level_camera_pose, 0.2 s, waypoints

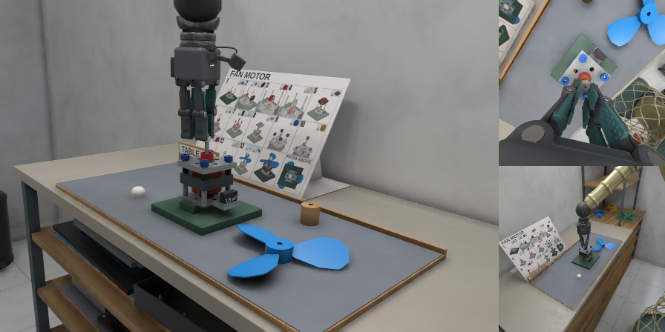R -91 151 828, 0 100 -1, -39 0 -92, 14. Camera 326, 1 26 97, 100 -3 0
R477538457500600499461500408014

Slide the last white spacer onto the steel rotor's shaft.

R477542457500600500461500408011
